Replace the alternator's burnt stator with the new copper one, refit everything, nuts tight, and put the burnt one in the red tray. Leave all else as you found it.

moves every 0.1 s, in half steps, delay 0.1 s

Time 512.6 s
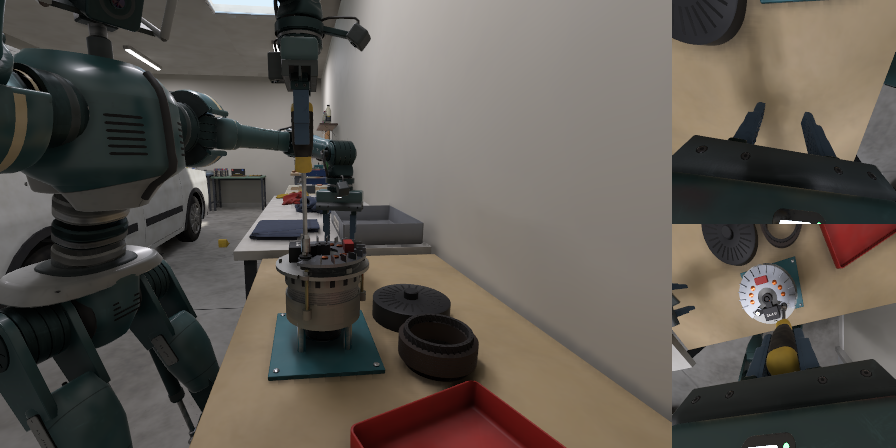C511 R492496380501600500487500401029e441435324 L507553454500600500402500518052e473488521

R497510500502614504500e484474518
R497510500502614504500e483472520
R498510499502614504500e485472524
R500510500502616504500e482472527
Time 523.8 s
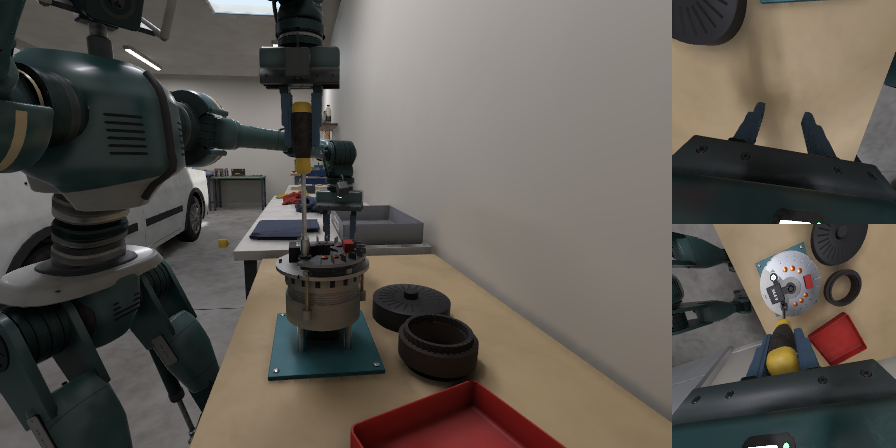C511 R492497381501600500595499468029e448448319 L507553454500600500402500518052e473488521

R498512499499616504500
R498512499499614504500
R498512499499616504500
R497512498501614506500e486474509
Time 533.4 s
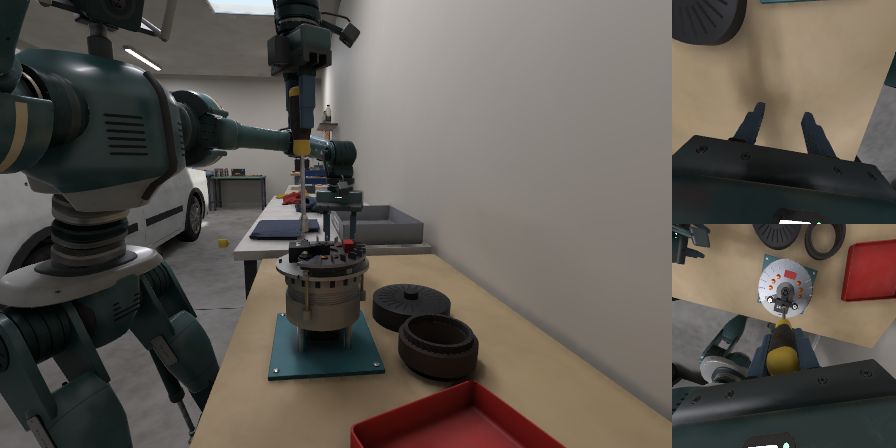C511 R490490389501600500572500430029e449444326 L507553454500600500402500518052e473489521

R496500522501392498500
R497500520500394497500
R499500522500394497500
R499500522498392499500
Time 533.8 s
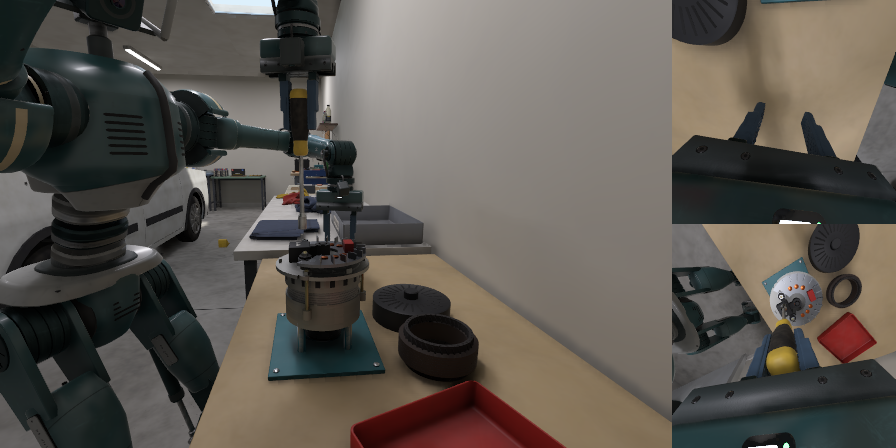C511 R489490395501600501599499513029e453449329 L507553454500600500402500518052e473488521

R498500523498392499500
R496500522498394499500e512514517
R497500520500394497500e511510516
R497500520501394498500e505498514
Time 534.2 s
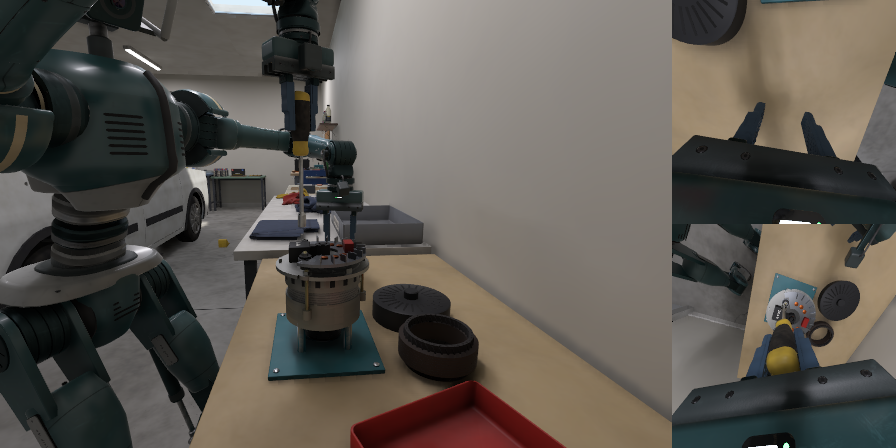C511 R489490399501600500567499574029e457453332 L507553454500600500402500518052e473489521

R498500519500392500500e504496515
R498502516498392499500e506506515
R498504516498396499500e503500512
R498508513500404497500e503498510
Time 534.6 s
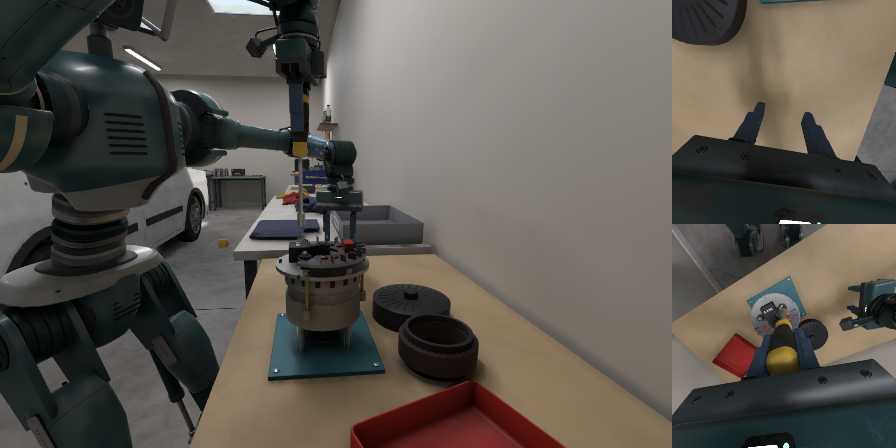C511 R488490403501600500485500599029e458453336 L507553454500600500402500518052e473489521

R500508507501424498500e503504502
R500508503500446500500
R500504500500472500500
hold
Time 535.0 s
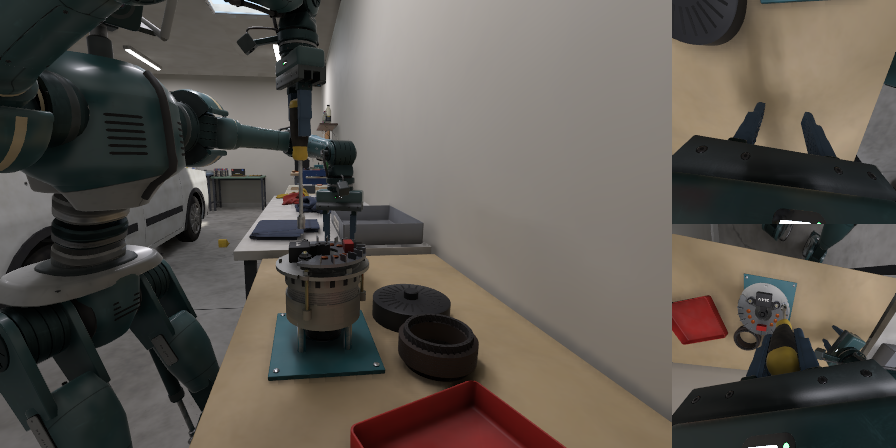C511 R488492404501600500446500584029e458454336 L507553454500600500402500518052e473488521

hold
hold
R509506482
R515514466
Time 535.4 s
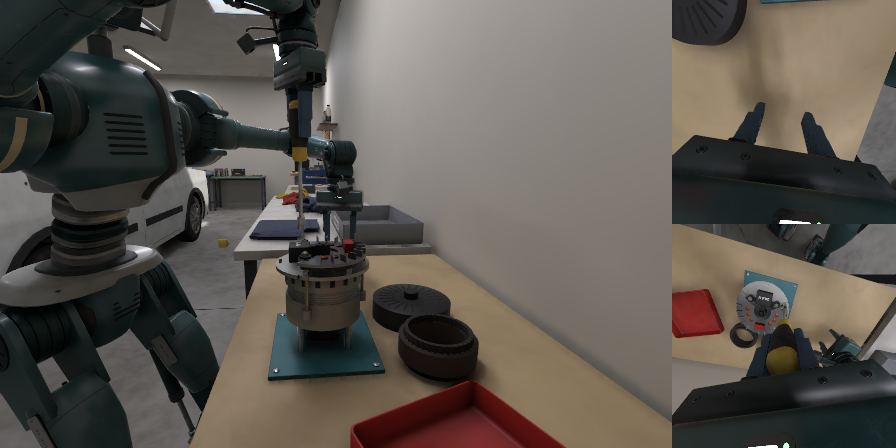C511 R489492403501600500446500584029e458454335 L507553454500600500402500518052e473488521

R511516473
R504514491498500499500
R500514500
R499514502
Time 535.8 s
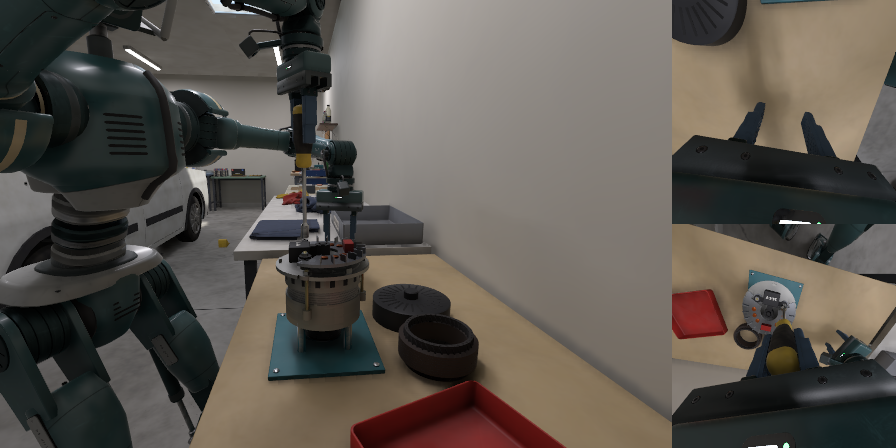C511 R490496400501600500446501584029e458456332 L507553454500600500402500518052e473488521

hold
R500508500
hold
hold
R500508500499546502500
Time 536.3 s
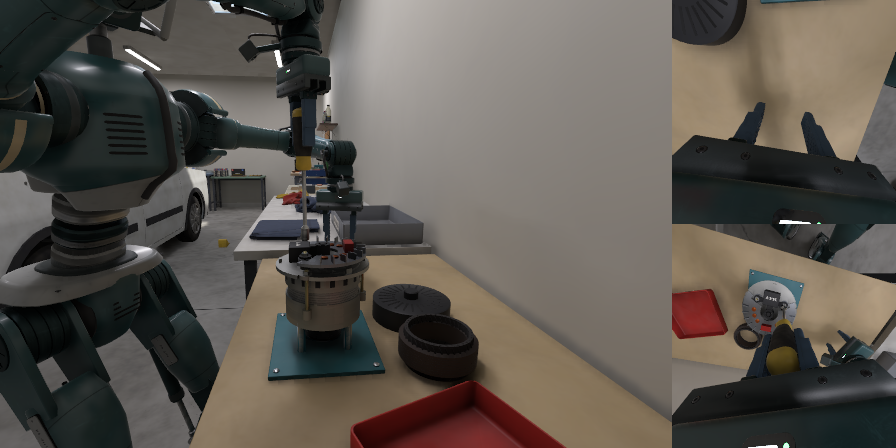C511 R490496400502600500446501584029e458457332 L507553454500600500402500518052e473488521

R500510500500592503500
R500510500500610503500
R500510500500610503500e490480500
R500510500500612503500e489476502
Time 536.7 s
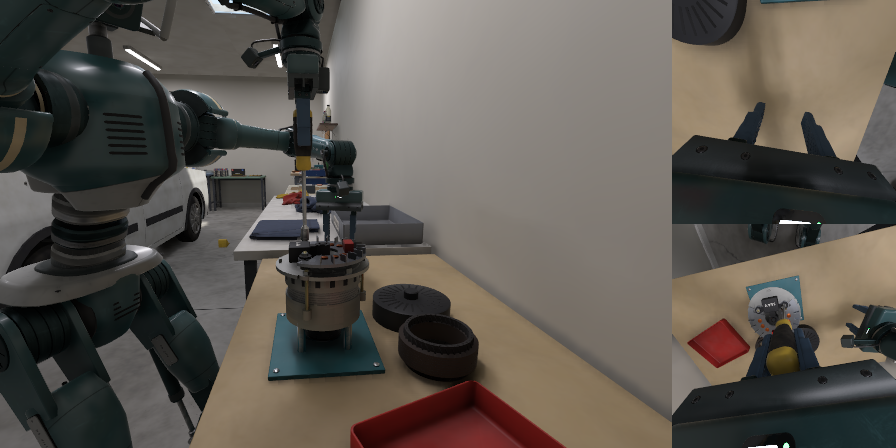C511 R490496399501600499506501600029e457453332 L507553454500600500402500518052e473489521

R500510500500612500500
R500510500499614502500
R500510500500614503500
R500510500499614502500
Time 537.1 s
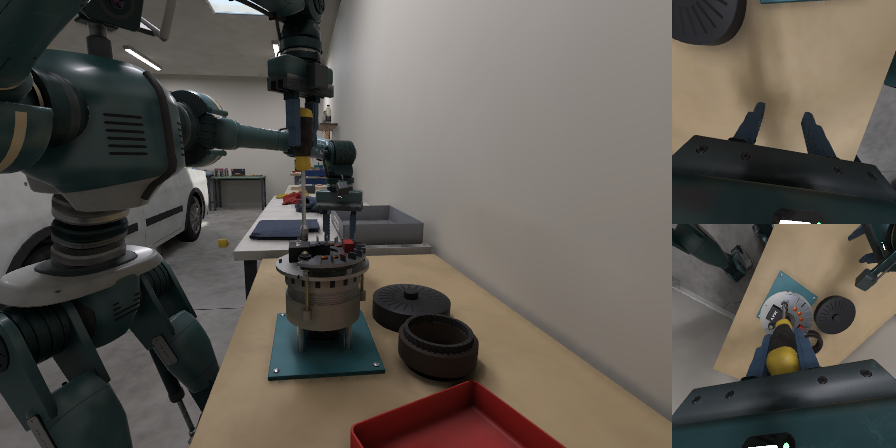C511 R490496399500600499584501554029e454448333 L507553454500600500402500518052e473489521

R500510500500612500500
R500510500499612502500e486474505
R500510500499614502500e484470508
R500510500499614502500e484472508
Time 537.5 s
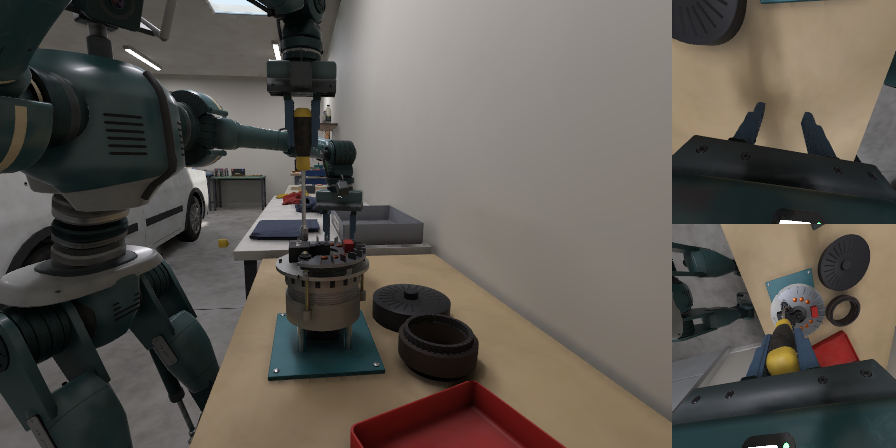C511 R490496399500600499599500486029e451442334 L507553454500600500402500518052e473488521

R500510500499612502500e485476506
R501510498500612503500e486476509
R501510498500612503500
R498510499499614502500
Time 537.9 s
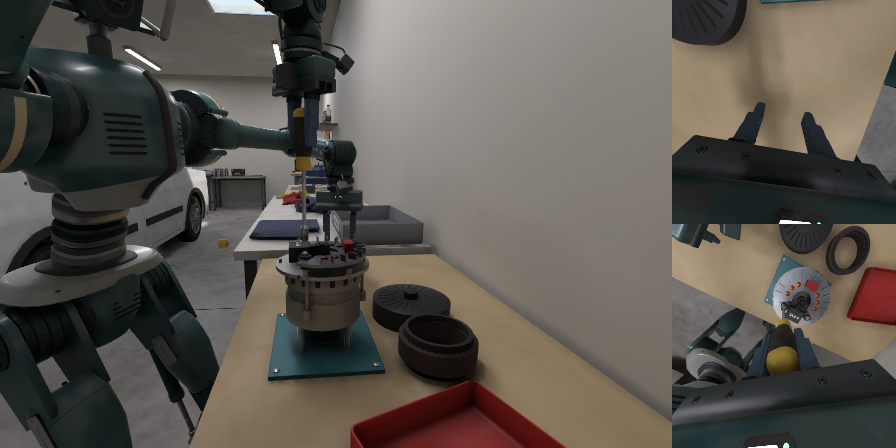C511 R490496399500600501547501412029e448437336 L507553454500600500402500518052e473489521

R497510500498612503500
R497510500499612504500
R499510502499612504500e479470524
R499510502501614506500e477468528
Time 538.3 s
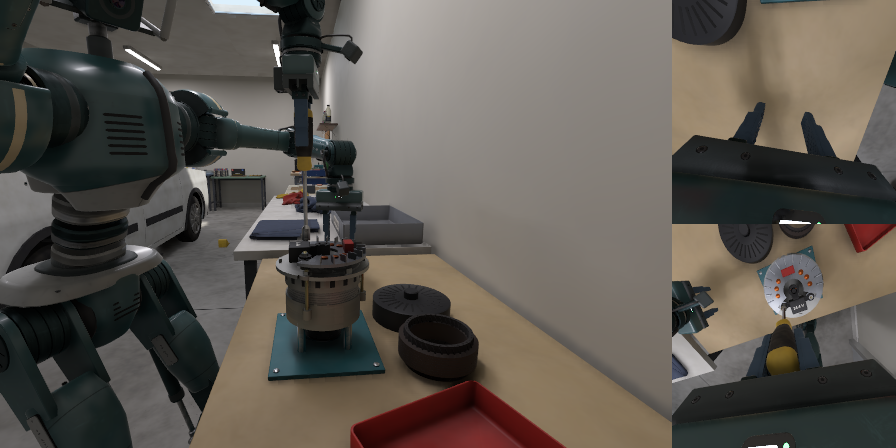C511 R490496399500600501467501406029e443430339 L507553454500600500402500518052e473489521

R499510502502612504500
R499510502500612503500
R499508502500612503500
R499508502503612502500
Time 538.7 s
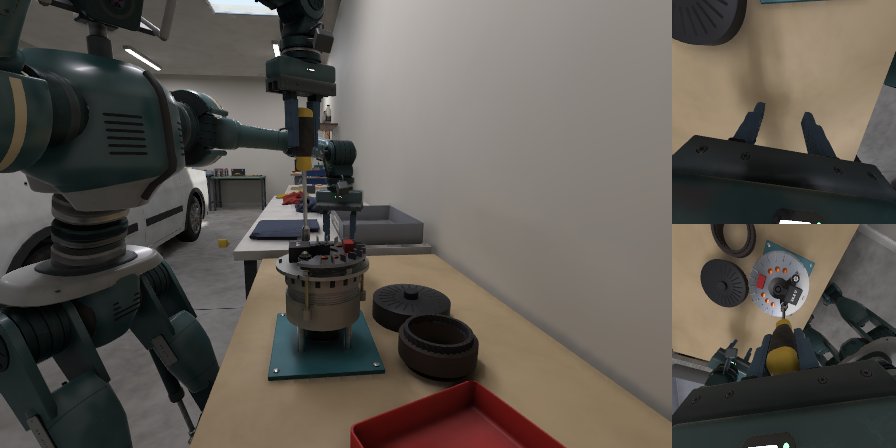C511 R490496399501600500413501451029e438424346 L507553454500600500402500518052e473489521

R499508502503606502500
R500500503502566501500
R502492504502516501500
R502490501501460498500
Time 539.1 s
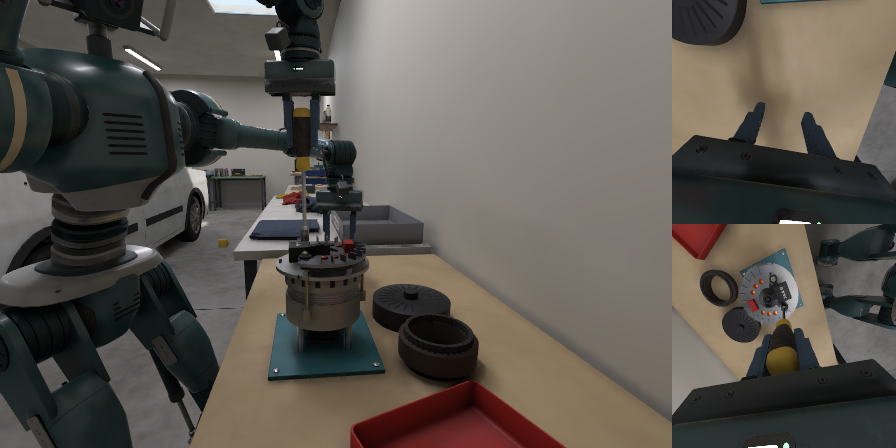C511 R490496399500600501400500507029e435421350 L507553454500600500402500518052e473489521

R498494499501414498500
R497500500500392500500
R502500501498388499500e526526472
R502500501500386497500
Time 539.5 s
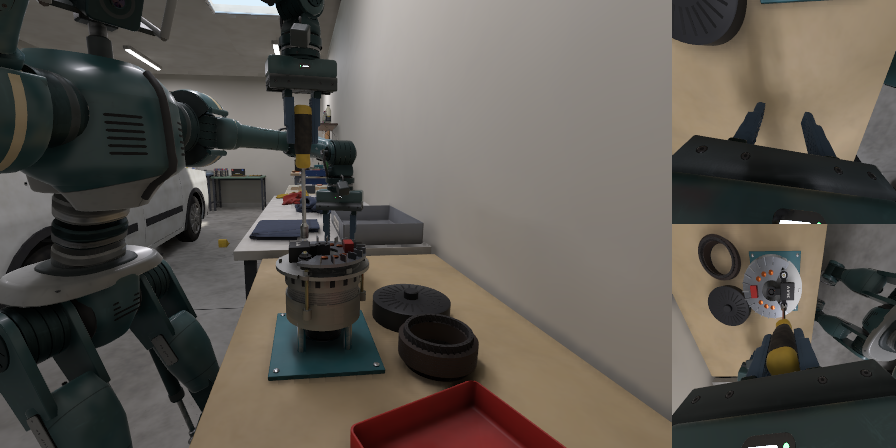C511 R490495399500600501421500439029e440426343 L507553454500600500402500518052e473488521

R499500502501388498500
R498500499501388498500
R500500500501390498500e520528483
R500500500500388500500
